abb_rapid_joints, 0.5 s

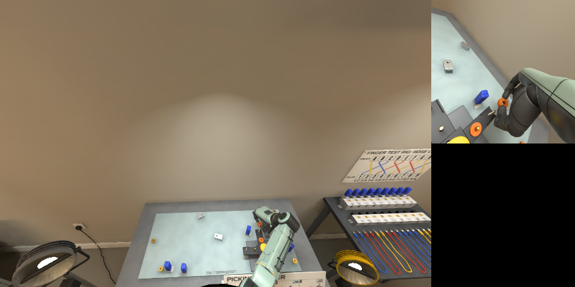R joints 36 17 73 34 -75 -68, 582 -221 147, 0 0 -100, 89 45 0, 9, tips 22 36 129, 24 74 131, 8 54 76, -14 52 67. Torso joints 835. Base. Camera 117 6 1070, 80 5 -60, 7 -100 0
MoveAbsJ [36.2,17.2,73.0,33.8,-74.5,-67.9], vmax, fine, tool0;
g_MoveTo 9.2;
Set_thumb [22.4,35.8,128.7];
Set_index [24.3,73.9,131.1];
Set_middle [8.1,54.3,75.9];
Set_ring [-14.3,52.1,67.0];
Set_torso [834.9];
Set_base [0.0,0.0,0.0];

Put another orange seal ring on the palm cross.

MoveAbsJ [34.0,8.6,85.2,24.5,-65.8,-44.1], vmax, fine, tool0;
g_MoveTo 0.0;
Set_thumb [23.2,38.5,127.0];
Set_index [24.7,69.5,129.3];
Set_middle [8.1,53.5,75.7];
Set_ring [-14.3,52.2,67.0];
Set_base [0.1,0.0,0.0];
